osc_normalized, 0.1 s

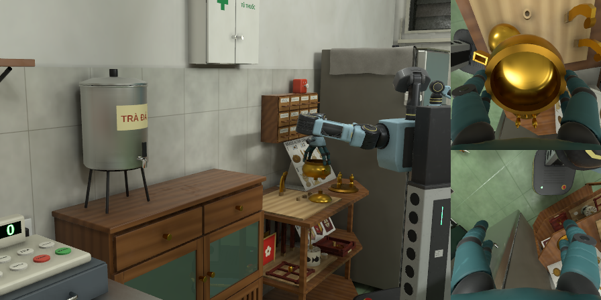R 219 -299 371, 0 0 -100, 0 100 0, 112, tips 19 -66 131, 19 66 131, -19 66 131, -19 -66 131. L 434 268 200, -1 1 -100, 93 36 0, 112, tips 19 65 131, 19 -66 130, -19 -66 130, -19 65 131. Base. Camera -1697 1624 676, 92 -36 -17, -37 -93 0

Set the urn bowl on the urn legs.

[0.000, 0.000, 0.000, 0.000, 0.000, 0.000, -1.00, 0.000, 0.000, 0.000, 0.000, 0.000, 0.000, 0.000, 0.000, 0.000, 0.000, 0.000, 0.000, 0.054, -0.134, 0.020, 0.001, -0.001, -0.089, -0.79, 0.000, 0.000, 0.000, 0.000, 0.000, 0.000, 0.000, 0.000, 0.000, 0.000, 0.000, 0.000, 0.000, 0.000, 0.000]
